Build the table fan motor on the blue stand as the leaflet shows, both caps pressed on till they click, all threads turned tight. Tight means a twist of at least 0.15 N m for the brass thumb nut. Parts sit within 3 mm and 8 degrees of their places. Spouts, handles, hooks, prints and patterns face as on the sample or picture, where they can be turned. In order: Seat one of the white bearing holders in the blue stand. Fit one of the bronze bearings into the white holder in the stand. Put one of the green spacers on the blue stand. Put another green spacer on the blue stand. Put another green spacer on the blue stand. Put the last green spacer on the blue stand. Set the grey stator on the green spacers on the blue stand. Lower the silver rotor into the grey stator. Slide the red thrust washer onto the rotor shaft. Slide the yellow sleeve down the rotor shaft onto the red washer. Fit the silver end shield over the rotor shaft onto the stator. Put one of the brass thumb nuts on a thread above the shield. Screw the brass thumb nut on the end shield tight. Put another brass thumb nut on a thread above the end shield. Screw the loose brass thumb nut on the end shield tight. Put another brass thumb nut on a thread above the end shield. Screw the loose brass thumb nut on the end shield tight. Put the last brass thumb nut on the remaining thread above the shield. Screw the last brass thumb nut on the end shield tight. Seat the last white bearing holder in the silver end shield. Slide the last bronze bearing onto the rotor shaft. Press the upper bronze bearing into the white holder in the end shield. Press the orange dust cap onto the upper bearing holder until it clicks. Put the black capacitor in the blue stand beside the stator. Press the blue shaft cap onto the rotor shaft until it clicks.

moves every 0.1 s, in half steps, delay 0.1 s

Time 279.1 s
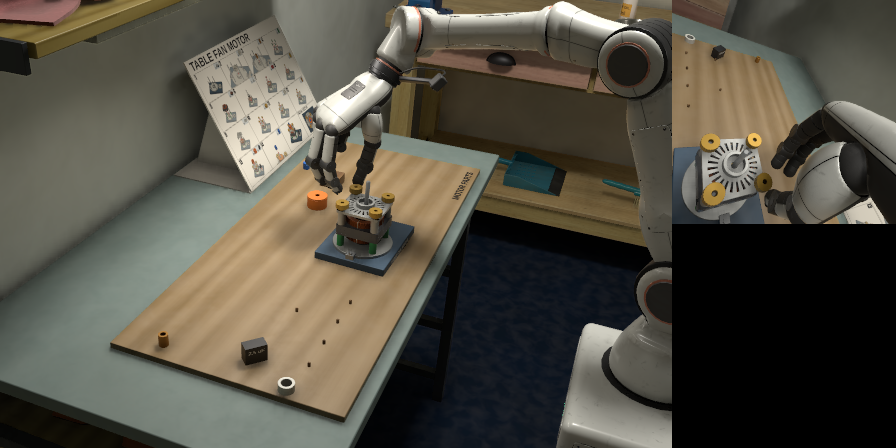C530 R511656560500600500411500455030t518540677i533591678m509591678r486557594l470556585e615577511

R528500527t505506499
R504500565
R478500566t500501500
R466500525
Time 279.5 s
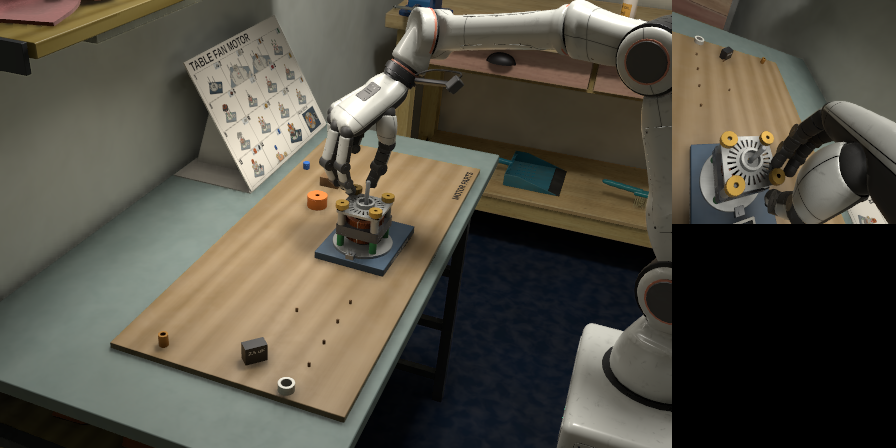C530 R515655564499600500411499455030t522542677i534595679m509591678r486557594l470556585e615578514

R470500474t500499500
R500496432
R530496424
R540496470
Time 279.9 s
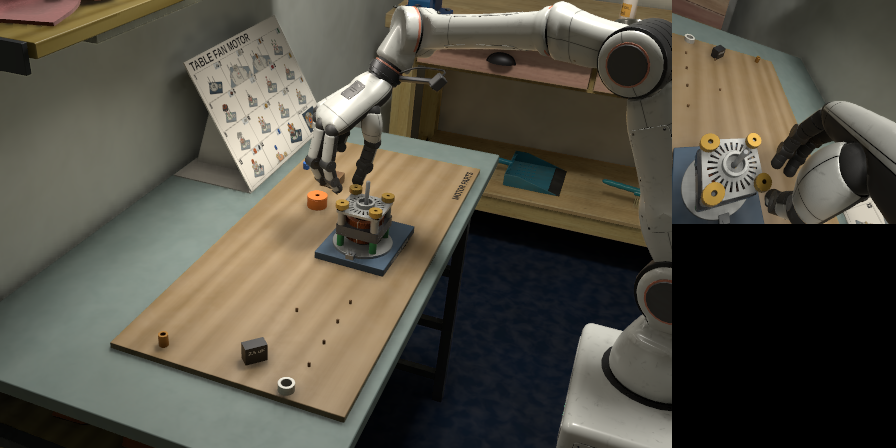C530 R511656560500600500411500455029t519541677i533591678m509591678r486557594l470556585e615577511

R529500528t505506500
R504502565t501502500
R483500563
R490502514t499500500
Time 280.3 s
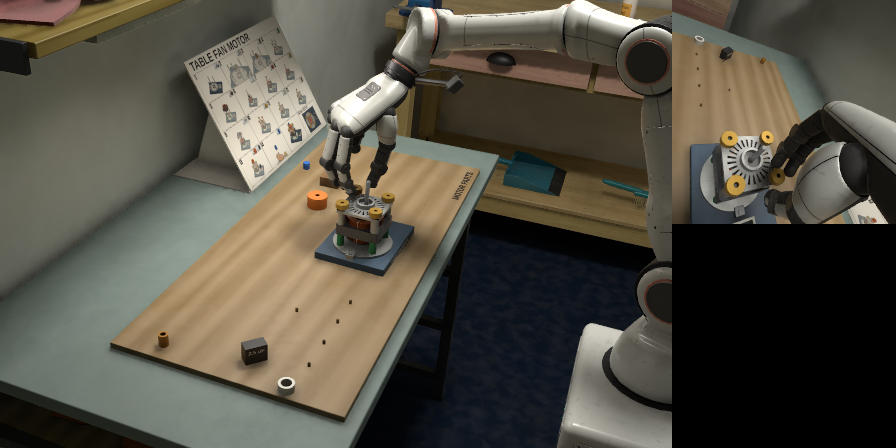C530 R516655562499600500411499455030t522542677i534594679m509592678r486557594l470556585e617577511

R508502458
R512498450
hold
hold
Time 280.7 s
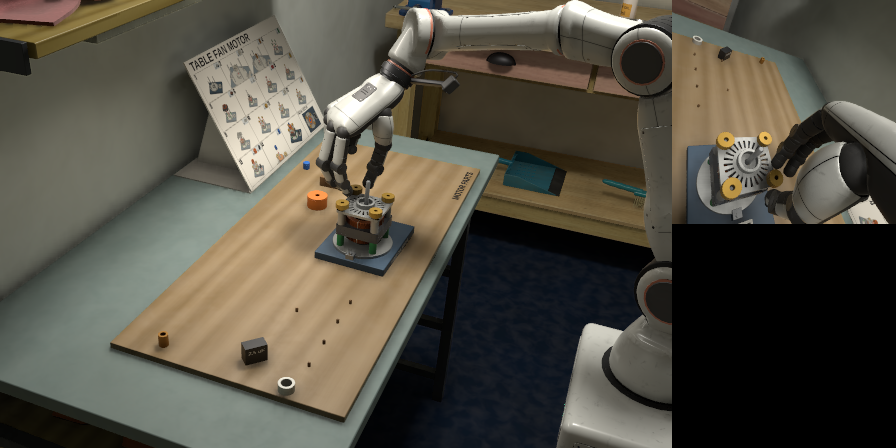C530 R516656559499600500411500455028t521542677i533591678m509591678r486557594l470556585e618576510

hold
R480496509
R464494515
R488498479
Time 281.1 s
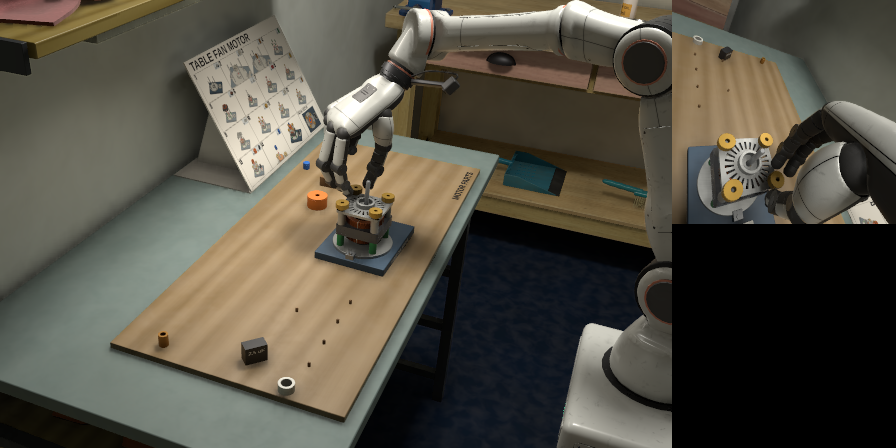C530 R513656561499600500411500455028t521542677i533591678m509591678r486557594l470556585e614578512

R526498443
R540496470t504501500
R529500524t507506499
R504500565t502502500
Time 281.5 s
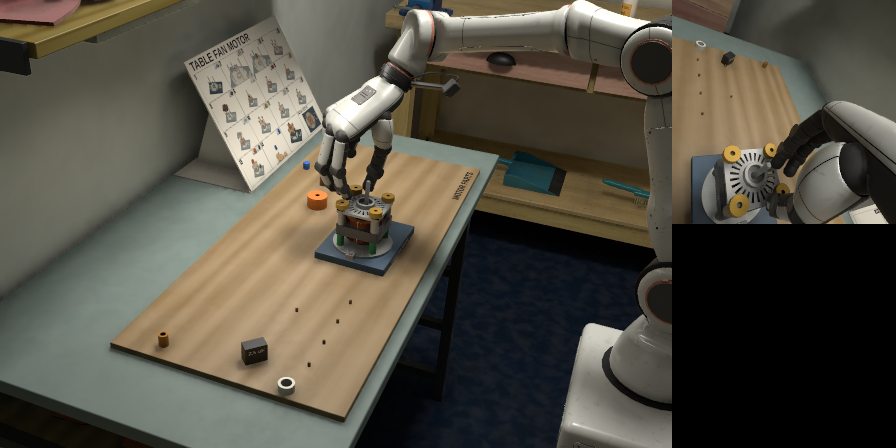C530 R516655555499600501411500455030t520541677i533591678m509591678r486557594l470556585e619575507

R479500565
R466502525t500499500
R471502476
R500496432
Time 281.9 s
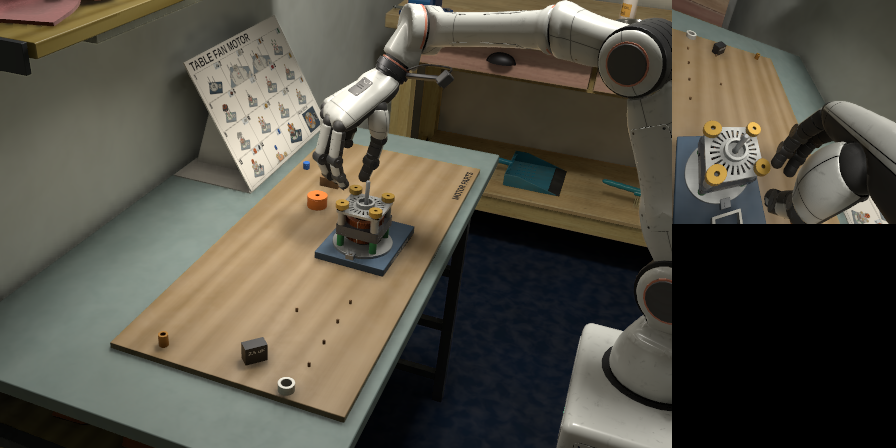C530 R513656566500600499411499455028t522542677i533591678m509591678r486557594l470556585e613579515

R530494424
R539496468t502502500
R528498527t504505499
R504500565t500502500
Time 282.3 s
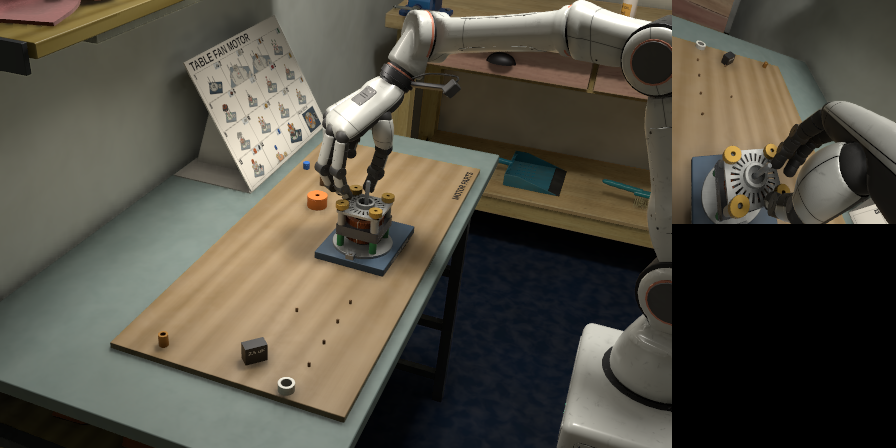C530 R516655555499600501411500455030t521540677i533591678m509591678r486557594l470556585e619575507

R479500565
R468502527
R471502476
R498496433
